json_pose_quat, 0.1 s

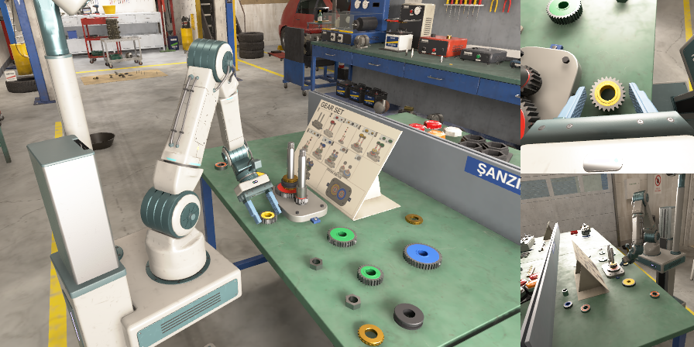R 377 15 16, 1 -70 -71, -100 -1 0, 71. Base. Camera -276 -767 644, 56 70 -43, 77 -63 -2
{"arm": {"position": [0.377, 0.015, 0.016], "rotation": [0.269, 0.658, -0.649, 0.269], "gripper": 0.071}, "base": [0.000, 0.000, 0.000]}

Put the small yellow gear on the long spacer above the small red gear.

{"arm": {"position": [0.378, 0.016, 0.016], "gripper": 0.042}}
